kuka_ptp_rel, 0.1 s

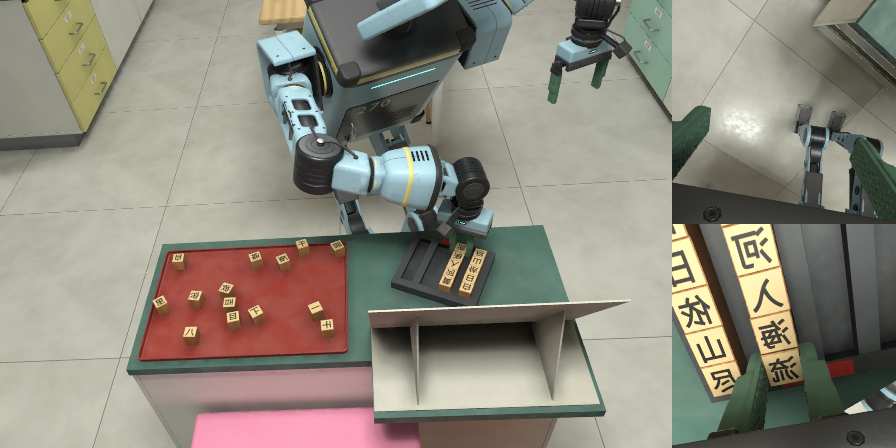R joints 126 16 -103 87 -87 79 120, 532 -40 41, -1 0 -100, -76 -65 1, 25. L joints 16 129 33 117 128 -83 42, 413 312 281, 0 0 -100, 0 -100 0, 110. Torso joints 310. Base. Camera 1286 -592 1056, -67 23 -71, 40 91 -8

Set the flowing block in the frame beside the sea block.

R: PTP_REL {A1 -0.05, A2 0.01, A3 -0.01, A4 -0.01, A5 0.00, A6 -0.03, A7 -0.03}
R: GRIP(35.0)
